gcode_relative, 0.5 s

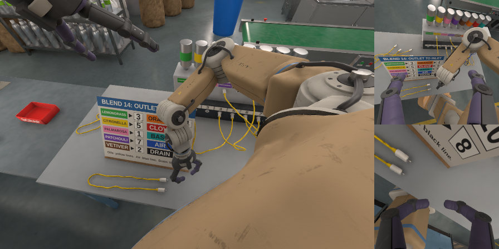R 212 -205 87, -25 7 -96, -24 -97 0, 26, tips 0 -22 130, 0 21 130. L 366 -166 554, 11 -57 -82, -82 -51 25, 126, tips 0 75 146, 0 -74 147. Base. Head -45 52. Camera 69 -55 699, 43 -43 -79, -71 -71 0

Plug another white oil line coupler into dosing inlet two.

T1 G91 G1 X50.4 Y38.1 Z-15.4 A-0.1 B-0.3 C34.7 S26.6
T2 G91 G1 X-0.1 Y-0.3 Z0.0
